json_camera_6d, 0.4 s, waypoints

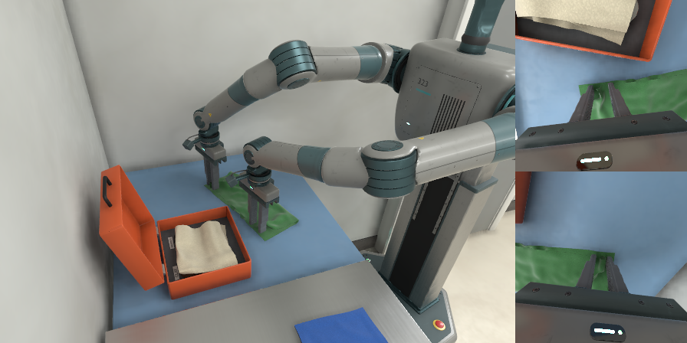R -160 43 1214, -1 82 57, -61 -46 65, 25. L 0 162 1044, -2 82 57, -61 -46 64, 35. Base. Camera 749, 2 -82 -57
{"right": {"position": [-0.160, 0.043, 1.214], "rotation": [-0.792, 0.340, -0.507, -0.610, -0.460, 0.645], "gripper": 0.025}, "left": {"position": [0.000, 0.162, 1.044], "rotation": [-0.791, 0.334, -0.512, -0.611, -0.459, 0.645], "gripper": 0.035}, "base": [0.000, 0.000, 0.000]}

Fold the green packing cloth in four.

{"right": {"position": [-0.167, 0.037, 1.221], "rotation": [-0.792, 0.336, -0.509, -0.610, -0.463, 0.643], "gripper": 0.044}, "left": {"position": [0.011, 0.170, 1.032], "rotation": [-0.796, 0.331, -0.507, -0.605, -0.460, 0.649], "gripper": 0.061}, "base": [0.000, 0.000, 0.000]}
